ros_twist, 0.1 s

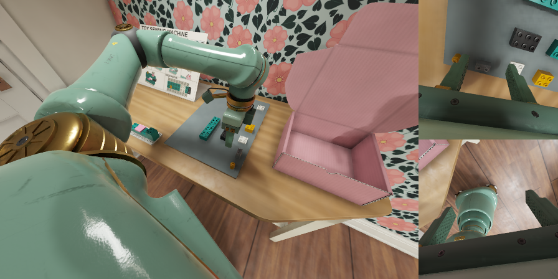R 457 -228 229, 0 0 -100, 0 -100 0, 110. L 419 239 86, -2 1 -100, 92 39 -1, 58. Base. Head 49 49. Camera 161 58 420, 43 50 -75, 75 -66 0

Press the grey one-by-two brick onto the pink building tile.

right_twist: {linear: {x: 0.000, y: 0.000, z: 0.000}, angular: {x: 0.00, y: 0.00, z: 0.00}}
right_gripper: {position: 0.110}
left_twist: {linear: {x: 0.017, y: -0.076, z: -0.064}, angular: {x: 0.00, y: 0.00, z: 0.00}}
left_gripper: {position: 0.058}
cmd_vel: {linear: {x: 0.000, y: 0.000}, angular: {z: 0.00}}
head: {pan: 0.00, tilt: 0.00}
